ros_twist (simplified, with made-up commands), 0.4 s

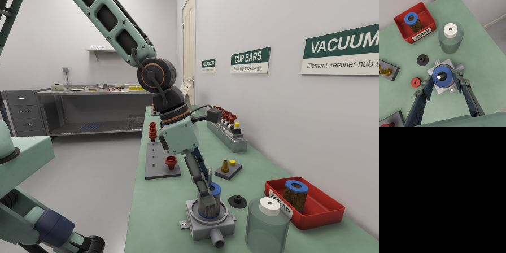R 576 -93 101, 37 -7 -93, -17 -98 0, 52. Camera 490 -461 366, 12 95 -29, 99 -12 0

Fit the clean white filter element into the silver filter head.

twist: {linear: {x: -0.003, y: 0.000, z: 0.001}, angular: {x: 0.01, y: 0.01, z: -0.01}}
gripper: {position: 0.073}
